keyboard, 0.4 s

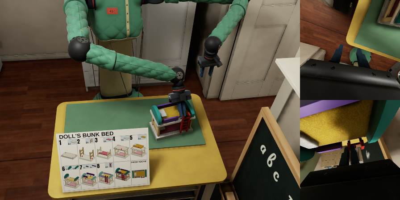R 220 1184 1069, 20 78 -60, 94 1 33, 7. L 370 1129 1339, 0 100 0, -97 0 -26, 42. Base. Camera 1360, 3 71 70, 100 -4 0

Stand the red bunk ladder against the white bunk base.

R> a1 f8 x7
